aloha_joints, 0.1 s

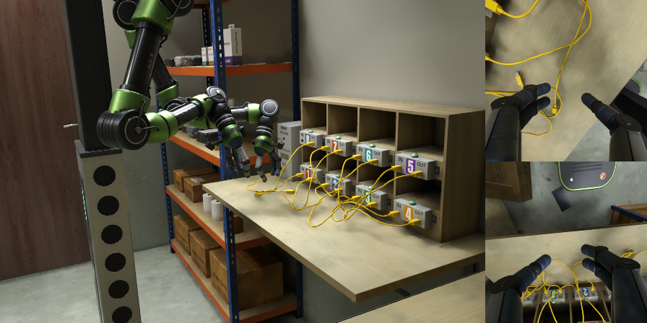R joints -28 -34 136 -43 -106 -67, 285 -213 1060, 26 0 -96, 0 100 0, 46, tips 0 -31 145, 12 31 147, -12 32 146. L joints -27 15 79 31 -109 56, 472 -36 976, 15 -5 -99, -90 -41 -11, 46, tips 0 32 146, 12 -31 146, -12 -31 147. Torso joints 833. Base. Camera -239 -1407 1402, 39 89 -23, 91 -41 -5
[-0.476, 0.253, 1.381, 0.535, -1.907, 0.972, 0.37, 0.000, 0.032, 0.146, 0.012, -0.031, 0.146, -0.012, -0.031, 0.147, -0.497, -0.594, 2.369, -0.758, -1.851, -1.165, 0.36, 0.000, -0.031, 0.145, 0.012, 0.031, 0.147, -0.012, 0.032, 0.146, 0.833, 0.000, 0.000, 0.000]

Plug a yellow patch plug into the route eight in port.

[-0.477, 0.255, 1.378, 0.535, -1.906, 0.972, 0.37, 0.000, 0.032, 0.145, 0.012, -0.032, 0.146, -0.012, -0.032, 0.146, -0.490, -0.595, 2.369, -0.757, -1.846, -1.169, 0.36, 0.000, -0.032, 0.145, 0.012, 0.031, 0.147, -0.012, 0.032, 0.146, 0.833, 0.000, 0.046, -0.002]
